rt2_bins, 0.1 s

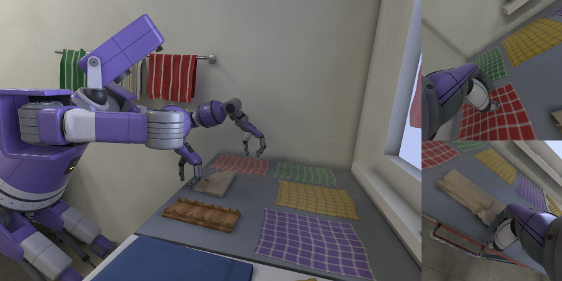R 416 97 807, -17 3 -99, 96 -20 -17, 22, tips 15 29 124, 21 65 125, 4 67 125, -12 66 121. L 655 354 863, 0 0 -100, -100 -2 0, 30, tips 15 -24 124, 21 -69 126, 4 -69 125, -13 -69 122. Base. Camera 593 -818 1157, -11 97 -21, 99 12 6

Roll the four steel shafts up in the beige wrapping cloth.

0 132 131 131 128 125 131 212 128 131 127 128 128 128 128 129 128 128 126 128 128 128 128 128 128 128 175 128 128 128 128 128 128 128 128 128 128 128 128 128 128 128
